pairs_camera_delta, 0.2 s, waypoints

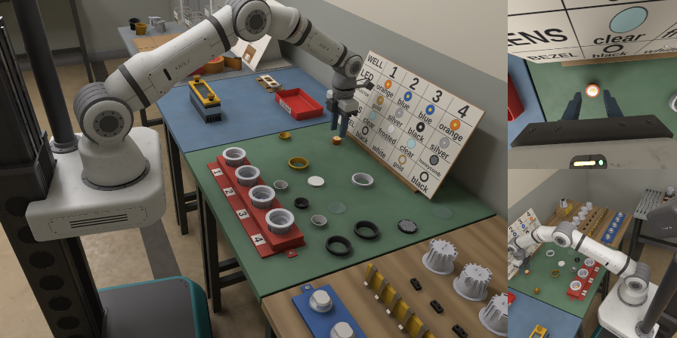R 271 -126 1348, 0 81 58, 40 53 -75, 40. Base. Camera 727, 1 -82 -58

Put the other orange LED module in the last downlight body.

position x=+0 y=+9 z=+7 rotation rx=+0.1 ry=+0.1 rz=+0.0 | base forward=+0 left=+0 turn_left=+0.0
